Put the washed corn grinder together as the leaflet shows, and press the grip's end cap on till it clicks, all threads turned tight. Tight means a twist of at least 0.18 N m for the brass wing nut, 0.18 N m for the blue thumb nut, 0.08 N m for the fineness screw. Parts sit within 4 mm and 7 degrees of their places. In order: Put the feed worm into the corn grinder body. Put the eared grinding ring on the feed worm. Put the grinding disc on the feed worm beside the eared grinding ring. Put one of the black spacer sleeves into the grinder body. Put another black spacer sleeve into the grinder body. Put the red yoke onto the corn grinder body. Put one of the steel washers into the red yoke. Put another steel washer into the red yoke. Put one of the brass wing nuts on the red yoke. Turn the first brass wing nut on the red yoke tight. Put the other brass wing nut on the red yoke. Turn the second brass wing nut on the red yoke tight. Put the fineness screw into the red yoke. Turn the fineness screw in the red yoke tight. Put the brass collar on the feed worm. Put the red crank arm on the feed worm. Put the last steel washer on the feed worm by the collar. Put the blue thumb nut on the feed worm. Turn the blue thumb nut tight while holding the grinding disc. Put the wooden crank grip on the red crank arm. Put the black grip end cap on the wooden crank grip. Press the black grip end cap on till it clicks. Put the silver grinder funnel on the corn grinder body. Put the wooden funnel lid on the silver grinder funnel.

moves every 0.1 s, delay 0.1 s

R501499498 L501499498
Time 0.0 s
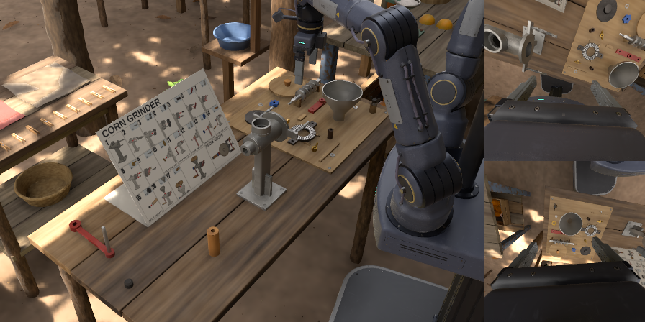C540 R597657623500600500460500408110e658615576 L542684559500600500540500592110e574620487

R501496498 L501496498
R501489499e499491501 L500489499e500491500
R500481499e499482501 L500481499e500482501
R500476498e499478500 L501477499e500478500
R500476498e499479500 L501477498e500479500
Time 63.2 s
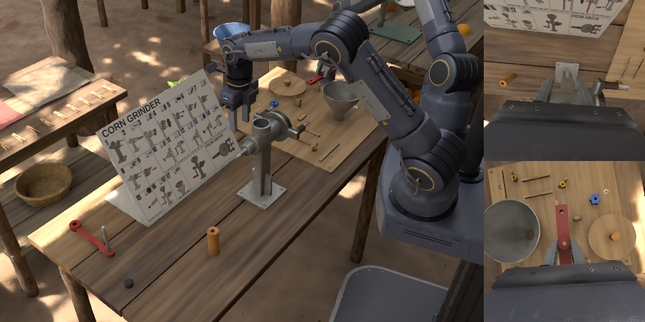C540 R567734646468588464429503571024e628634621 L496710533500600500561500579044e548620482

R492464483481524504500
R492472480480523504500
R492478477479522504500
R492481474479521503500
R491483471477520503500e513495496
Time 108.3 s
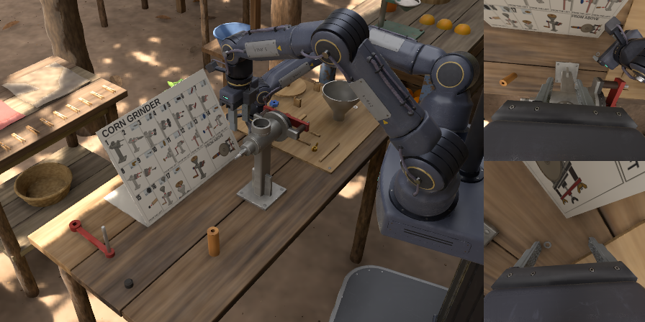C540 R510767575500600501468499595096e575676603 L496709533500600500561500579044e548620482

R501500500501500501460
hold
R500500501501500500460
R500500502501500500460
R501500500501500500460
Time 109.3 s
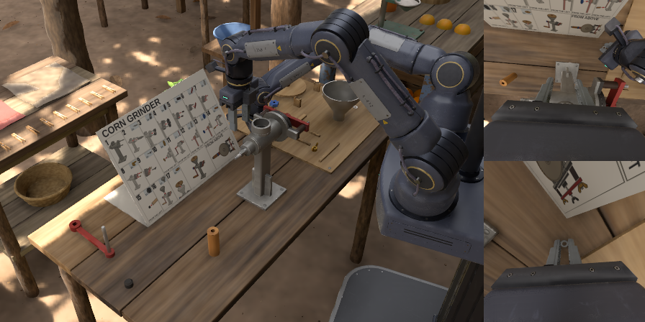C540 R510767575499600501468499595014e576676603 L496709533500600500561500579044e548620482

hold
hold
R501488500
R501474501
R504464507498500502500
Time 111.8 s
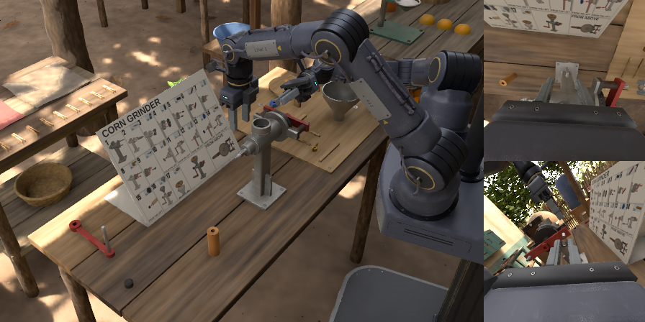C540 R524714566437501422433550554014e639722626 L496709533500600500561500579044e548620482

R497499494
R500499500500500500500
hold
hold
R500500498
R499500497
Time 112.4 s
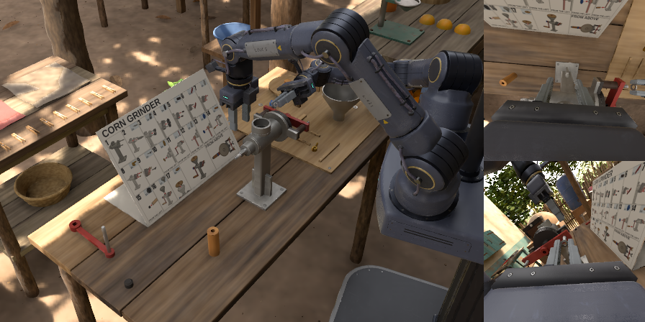C540 R522713564437501422433550554014e635723625 L496709533500600500561500579044e548620482

R498500496
R497499495
R497499495
R498499495
R499499497
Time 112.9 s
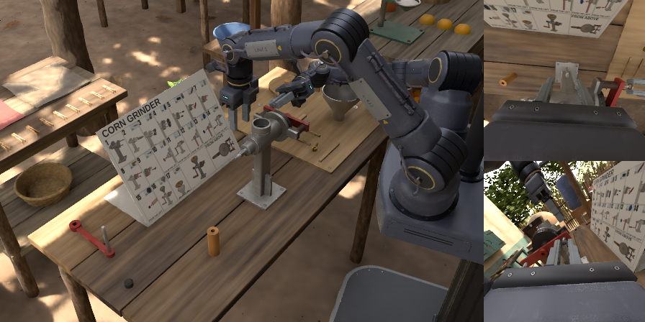C540 R521714562437501422433550554014e634723625 L496709533500600500561500579044e548620482

R500499498
hold
hold
R499499497
R498499495
R498500496
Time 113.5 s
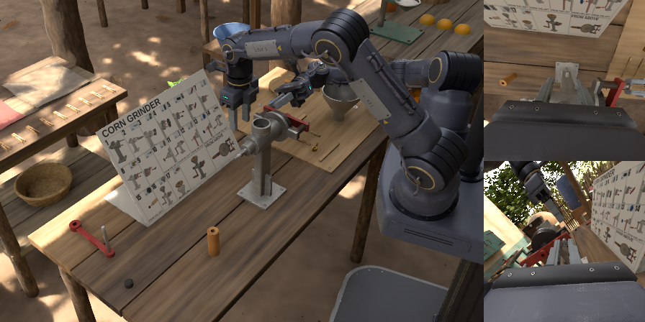C540 R520714561438501422433550554014e633723625 L496709533500600500561500579044e548620482

hold
hold
hold
R498499496
R496499493
R495499492
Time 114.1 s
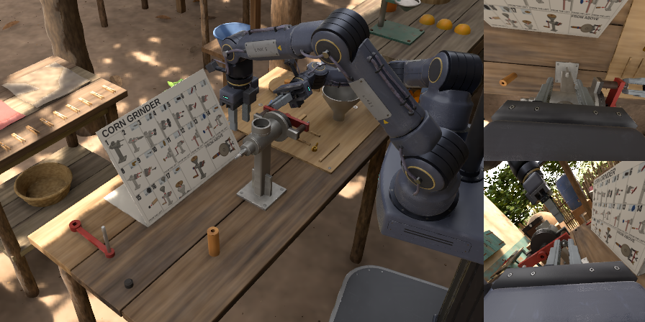C540 R519714559438501422433550554014e631723625 L496709533500600500561500579044e548620482

R496500493
hold
R500499498
hold
hold
hold
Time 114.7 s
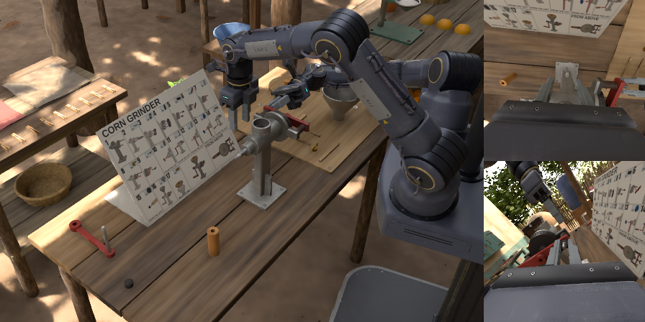C540 R517714558437501422433550554014e629723624 L496709533500600500561500579044e548620482

R501499499500500501514
hold
R500500499500500500500
hold
hold
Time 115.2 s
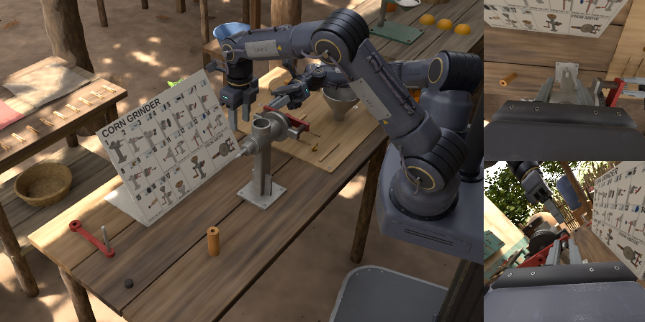C540 R517714558437500422432550554023e629723624 L496709533500600500561500579044e548620482

hold
R503499500
R509499508e509496504
R516499520501500500500e519494507
R523500532506500498500e526484512
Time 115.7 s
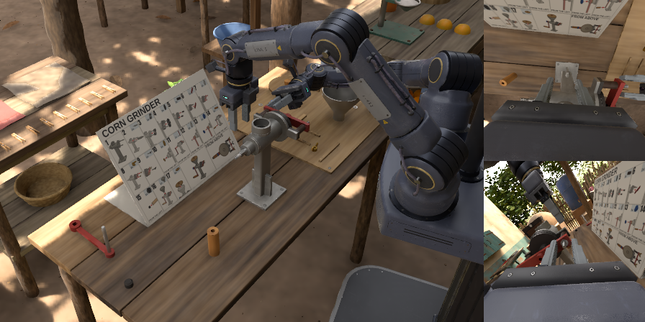C540 R519714559438500422432550554028e631723625 L496709533500600500561500579044e548620482

R528501541512500496500
R534505546519499493500
R540511550523498491500
R545514549525497490500
R548516548526496490500
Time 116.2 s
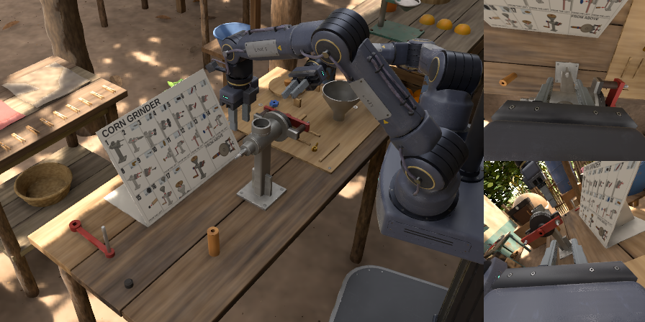C540 R537717584440530426436539567028e653700634 L496709533500600500561500579044e548620482

R548517545526495490500
R550517546526495489500
R553515545526494488500
R555514545527493487500
R554511543526492487500
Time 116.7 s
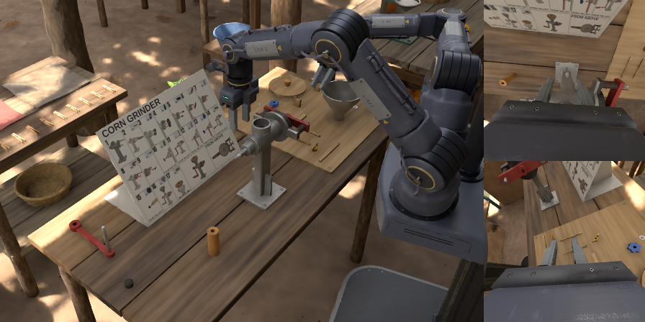C540 R561725607454569443436519574028e666681634 L496709533500600500561500579044e548620482

R555509544526491486500
R556506544526491485500
R554502540524491485500
R547500533522491485500
R537501524518492487500
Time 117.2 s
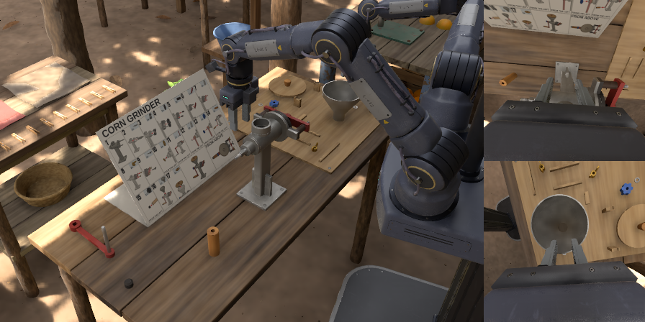C540 R590730631482596478427502569028e676659627 L496709533500600500561500579044e548620482

R522510512513494490500
R510521503509496493500
R501536498505498496500
R498548496503499498500e489527514
R498545496e493529512
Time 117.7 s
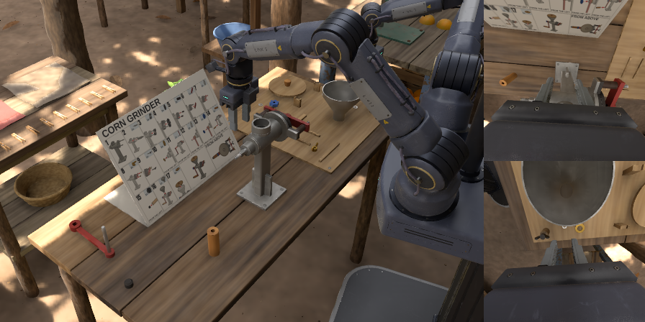C540 R601739638500600499421500561028e674654627 L496709533500600500561500579044e548620482

R499533497e495523508
R500517498
hold
hold
hold
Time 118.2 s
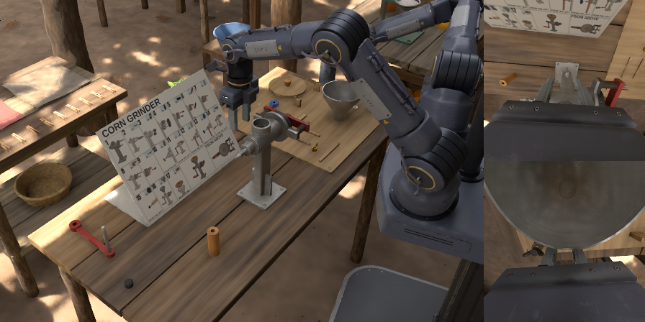C540 R600754637500600500421500561028e672664630 L496709533500600500561500579044e548620482

hold
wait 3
R501506499
R500514499
R500518499
R500518499
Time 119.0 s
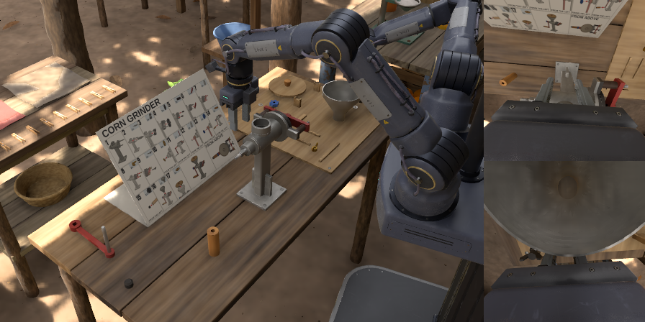C540 R600758637500600500421500561028e671665631 L496709533500600500561500579044e548620482

R501516499
R501513499
R500507499
hold
hold
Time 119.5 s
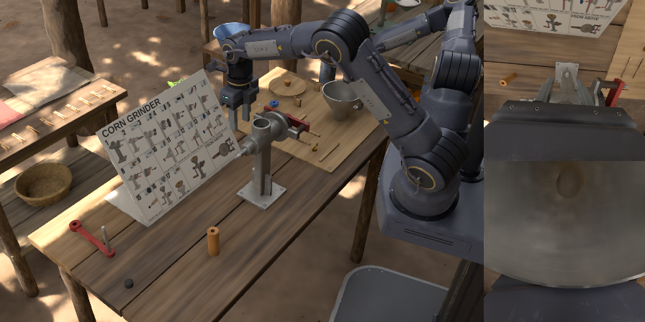C540 R600765637500600500421500561028e670670632 L496709533500600500561500579044e548620482

R500500499500500500472
hold
hold
hold
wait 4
R501486499e504494498
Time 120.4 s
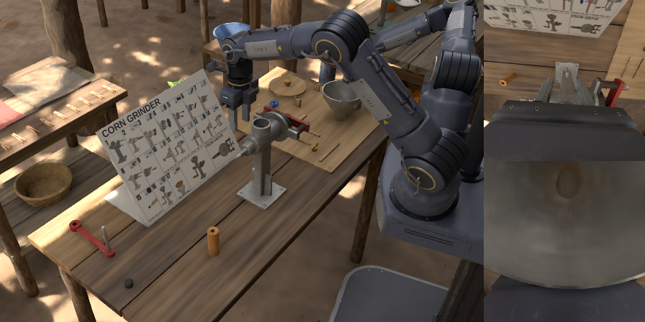C540 R600765637500600500421500561014e670670632 L496709533500600500561500579044e548620482

R501470499e506483496
R500452501e507469492
R499441503e505464490
R496433508500500500500e503463489
R493434512e499467490
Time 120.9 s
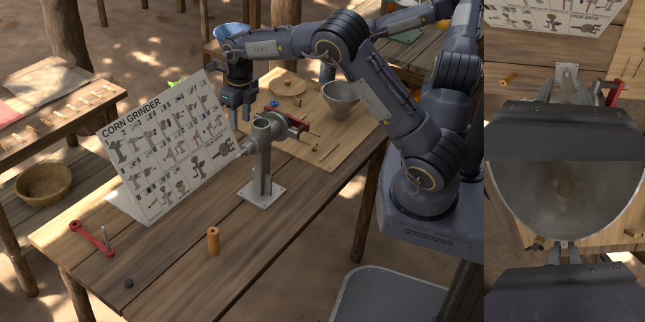C540 R600747638500600500421500561014e673659629 L496709533500600500561500579044e548620482

R488436517499501501500e493474493
R483442518497501503500
R479457510492503506500
R475470498486506510500
R474483484480508513500
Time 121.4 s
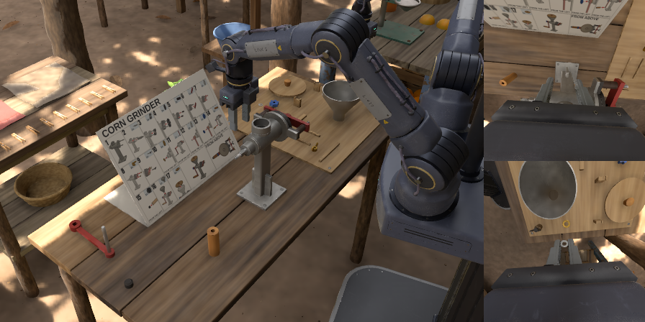C540 R592716646495600494422500563014e670647626 L496709533500600500561500579044e548620482

R474490472476509515500
R476495463475509516500
R479497458474509516500
R480498454473508515500
R480498450472508514500
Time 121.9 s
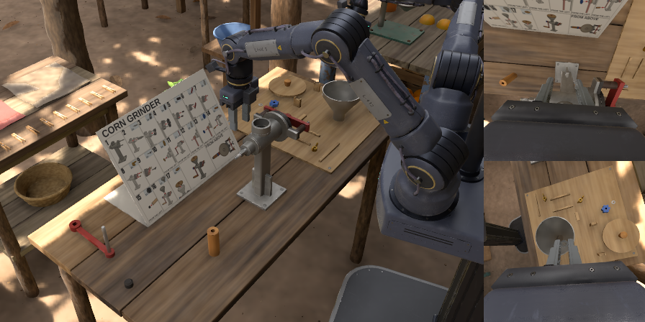C540 R579711631467584457432510573014e673661629 L496709533500600500561500579044e548620482

R481499446472507512500
R481500441472506512500
R480501435473505511500e505566496
R480501433475504510500e499570493
R481502432478502509500e493560492
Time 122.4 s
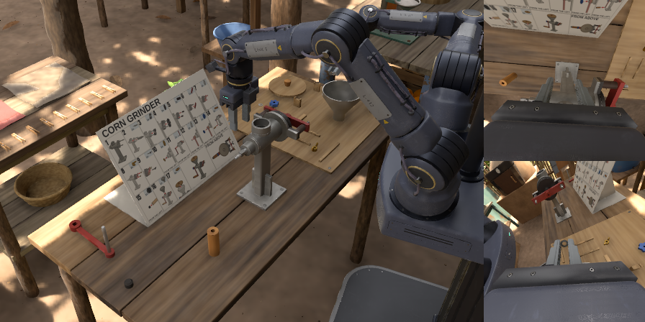C540 R568711601445544429436533570014e678687629 L496709533500600500561500579044e548620482

R481503433481501508500e488548492
R480503434484501506500
R479503434487501505500
R477504437490501504500
R476503441492500503500
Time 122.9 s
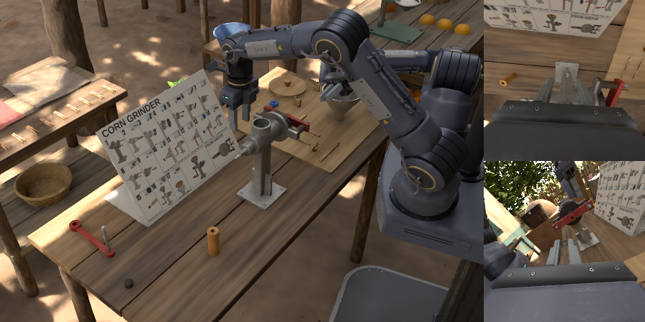C540 R557712566439509421433547558014e670713626 L496709533500600500561500579044e548620482

R477502450495500502500
R481501465498500501500
R490501482
R497501493500500500500
hold
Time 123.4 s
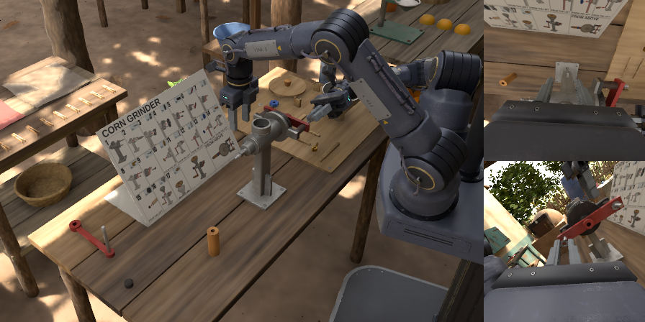C540 R547713544439500421432550553014e653722626 L496709533500600500561500579044e548620482

hold
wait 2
R501500500
hold
R500500499
hold
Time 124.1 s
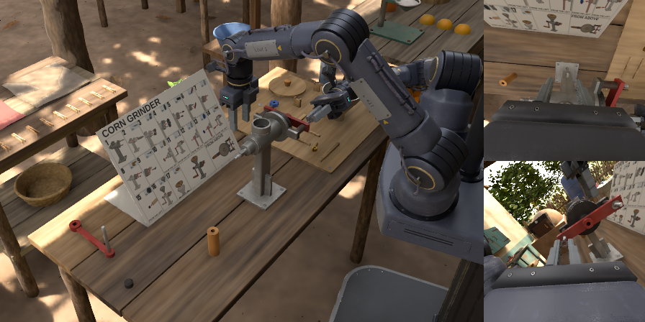C540 R547713545439500421432550553014e653722626 L496709533500600500561500579044e548620482

hold
hold
R500500498
R499500497
R498499496
R497499495
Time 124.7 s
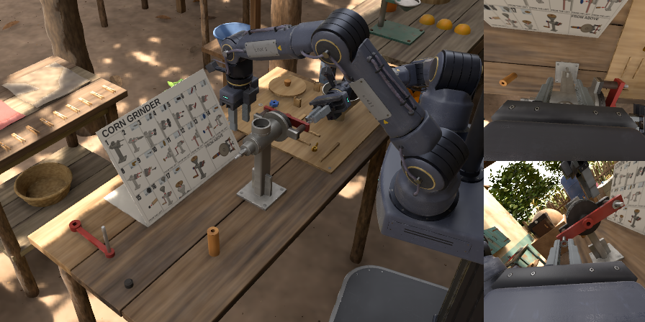C540 R546714544439500421432550553014e652722626 L496709533500600500561500579044e548620482

R497500494
R498500494
R498499495
R498499496
R498499497
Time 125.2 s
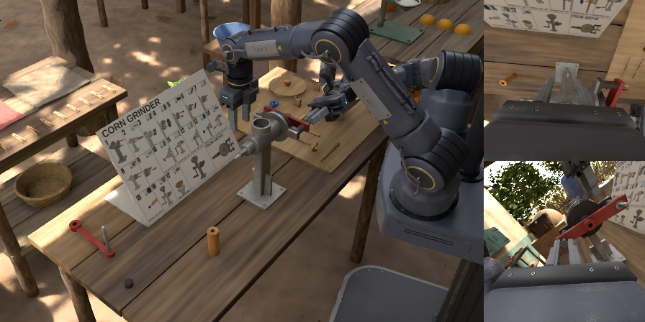C540 R544714542439500421432550553014e649722626 L496709533500600500561500579044e548620482

hold
hold
hold
R498500496
R496500493
R495499492
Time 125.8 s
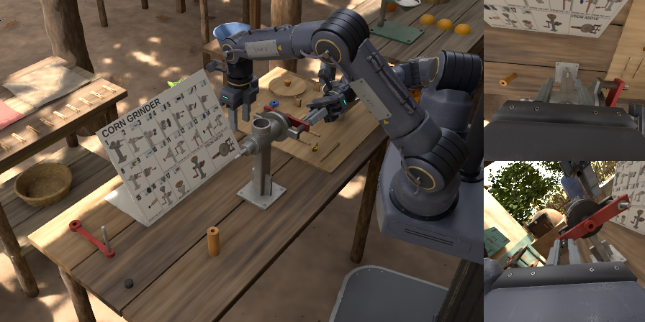C540 R543714540439500421432550553014e647722626 L496709533500600500561500579044e548620482

R496499494
R498499496
hold
hold
hold
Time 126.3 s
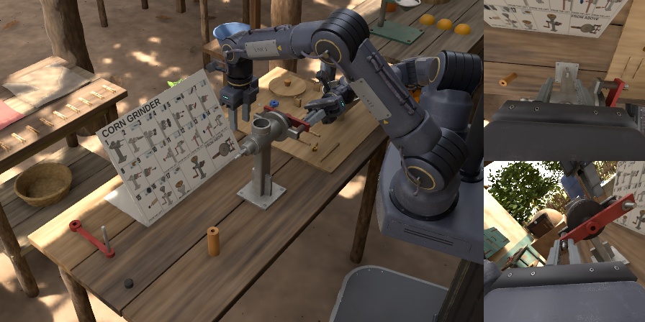C540 R542714538439500421432550553014e644721627 L496709533500600500561500579044e548620482

hold
hold
R500500499500500500514
hold
hold
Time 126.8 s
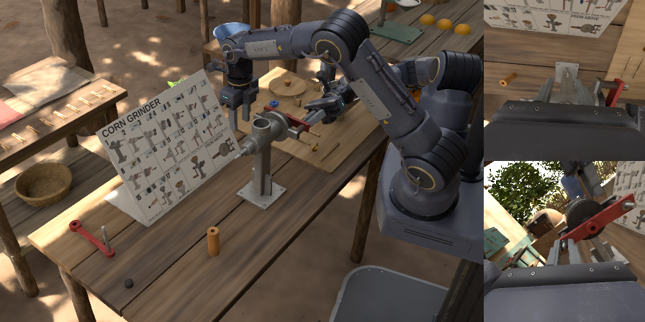C540 R542714538439500421432550553014e644721627 L496709533500600500561500579044e548620482

hold
R501499498
hold
R505499503
R512499512e519501499
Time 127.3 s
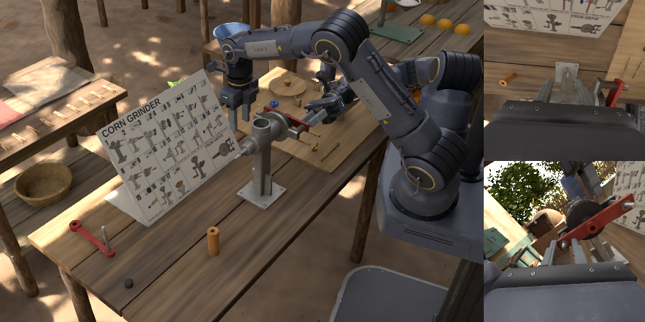C540 R542714539439500421432550553028e644721627 L496709533500600500561500579044e548620482

R517501518504500500525e525492503
R518503520510500500500e523476510
R514507520517499499500
R508512523524498499500
R503516527529496498500
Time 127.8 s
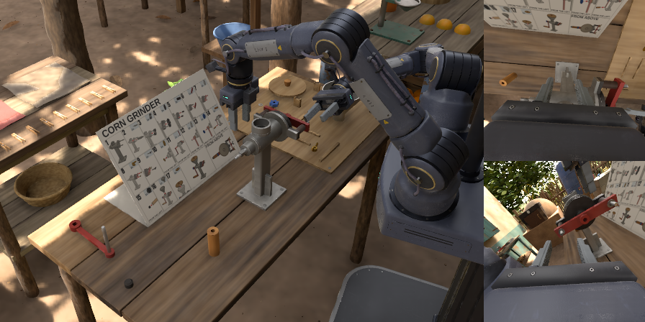C540 R549716549439515422432540561054e654712630 L496709533500600500561500579044e548620482

R498517529529495498500
R495517530528493498500
R494517531529492497500
R492518532529491496500
R491518532528490495500
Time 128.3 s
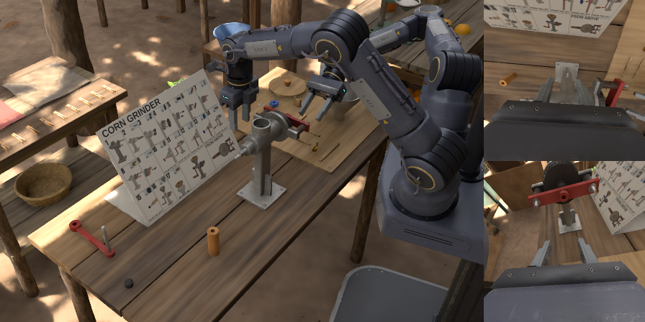C540 R547726566449557435425508565053e648682637 L496709533500600500561500579044e548620482

R491518533527488495500
R490518535527487494500
R490518536525487493500
R489517537525486492500
R488518538524485491500
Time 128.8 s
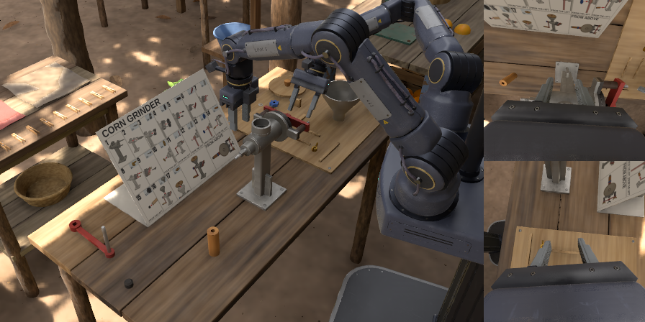C540 R542736585470587460411489545053e632666635 L496709533500600500561500579044e548620482

R486519540524484490500
R487521540522484489500
R487521541520484488500
R490521534516487490500
R495519520510492493500
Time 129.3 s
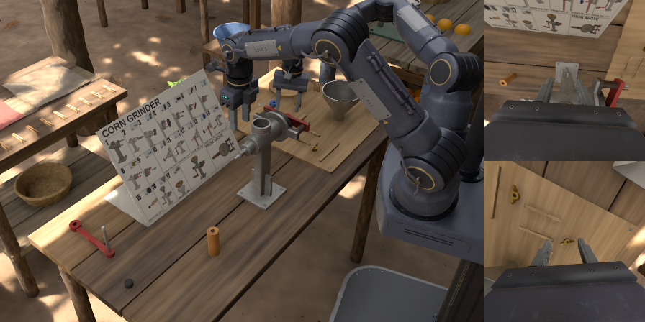C540 R534747607495600493401496513053e612663629 L496709533500600500561500579044e548620482

R500514509505496497500
R501506502
R501501499501500500500
hold
hold
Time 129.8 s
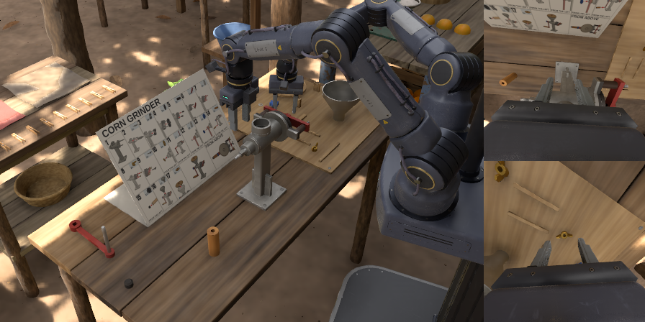C540 R534752611500600500400500508053e606665627 L496709533500600500561500579044e548620482

hold
R501507499500499500500
R501515500500498500500
R501519500
R501518500
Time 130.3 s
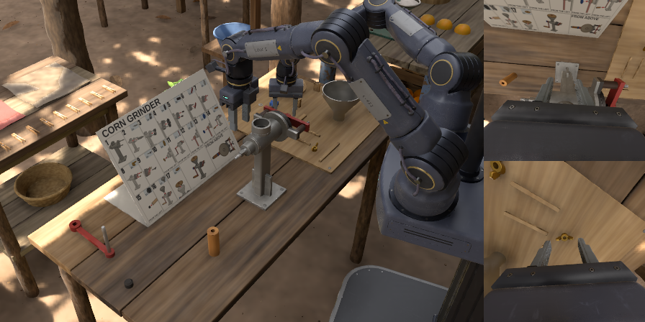C540 R534756611500600500400500506053e605667627 L496709533500600500561500579044e548620482

R501516499
R501513499
R500507499
hold
R501499499
